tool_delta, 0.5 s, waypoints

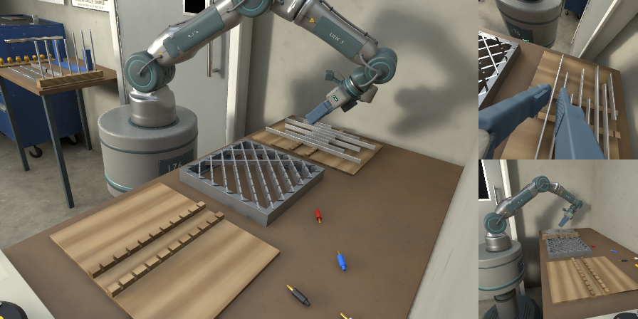R 254 347 950, -50 76 41, 63 0 78, 14. Base. Camera 1273, 3 47 88, 100 -6 0

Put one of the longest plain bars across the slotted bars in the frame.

R451499561 B500500500
